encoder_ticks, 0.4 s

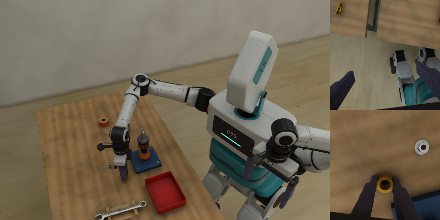R joints 105 53 -111 95 -81 81 -97, 484 -306 20, -1 0 -100, -68 -73 1, 31. L joints -2 133 44 115 -34 98 -132, 279 247 300, 0 0 -100, 0 -100 0, 128. Torso joints 276. Base. Camera 924 501 1129, -50 -59 -63, -76 65 0
3247,2655,780,3133,1121,2966,939,31,2021,3560,2544,3360,1657,3163,547,128,276,0,0,2048

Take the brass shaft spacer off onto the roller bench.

3247,2656,780,3134,1120,2966,939,50,2020,3560,2544,3360,1657,3163,547,128,276,0,0,2048
